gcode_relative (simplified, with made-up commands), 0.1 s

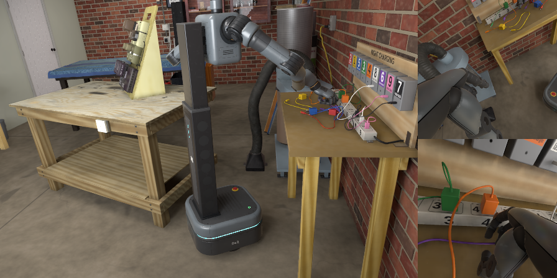R 638 -192 881, 29 18 -94, 57 -82 1, 11, tips 18 27 107, 26 66 109, 6 44 75, -13 40 66. L 181 521 1112, -21 -4 -98, -92 34 18, 71, tips 17 13 122, 29 -104 124, 6 -44 75, -13 -40 67. Base. Camera -521 -1597 1438, 26 88 -39, 95 -31 -8

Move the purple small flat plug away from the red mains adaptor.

T1 G91 G1 X1.1 Y0.3 Z-5.0 A0.5 B0.0 C0.2 S11.0
